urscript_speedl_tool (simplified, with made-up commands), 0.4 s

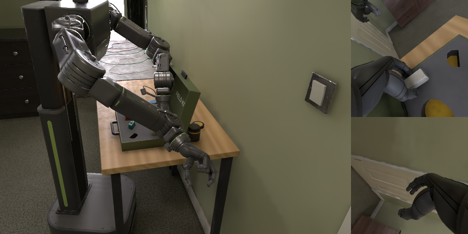R 94 563 621, 4 57 -82, 100 -1 3, 44, tips 12 11 105, 20 68 105, 6 67 106, -9 34 55, -18 32 49. L -40 621 1000, -13 97 19, -29 -23 93, 29, tips 12 -19 104, 20 -60 105, 5 -61 106, -9 -35 47, -18 -35 43. Base. Camera 1485, 2 49 87, 100 -4 0

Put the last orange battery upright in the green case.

right: speedl(in_tool([0.000, 0.000, 0.000, 0.00, 0.00, 0.00]), a=5)
right: rq_move(117)
right: set_thumb([0.000, 0.000, 0.000])
right: set_index([0.000, 0.000, 0.000])
right: set_middle([0.000, 0.000, 0.000])
right: set_ring([0.000, 0.000, 0.000])
right: set_little([0.000, 0.000, 0.000])
left: speedl(in_tool([0.000, 0.000, 0.000, 0.00, 0.00, 0.00]), a=5)
left: rq_move(136)
left: set_thumb([0.000, 0.000, 0.000])
left: set_index([0.000, 0.000, 0.000])
left: set_middle([0.000, 0.000, 0.000])
left: set_ring([0.000, 0.001, 0.012])
left: set_little([0.002, 0.001, 0.006])
set_base([0.000, 0.000, 0.000])
